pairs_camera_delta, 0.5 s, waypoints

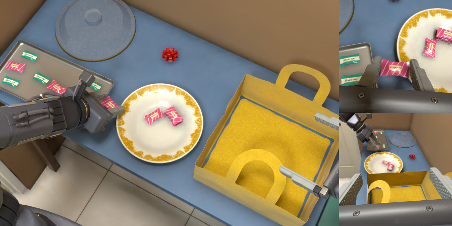R 246 58 893, -71 -39 59, 58 -79 18, 110. L -141 -24 1174, 47 -15 87, 73 62 -29, 46. Camera 1124, 0 -42 -91

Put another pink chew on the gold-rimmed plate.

R: position x=-1 y=+0 z=+0 rotation rx=+0.0 ry=+0.1 rz=+0.0 | L: position x=+92 y=+10 z=+4 rotation rx=+0.0 ry=+5.7 rz=+11.7 grip=-1
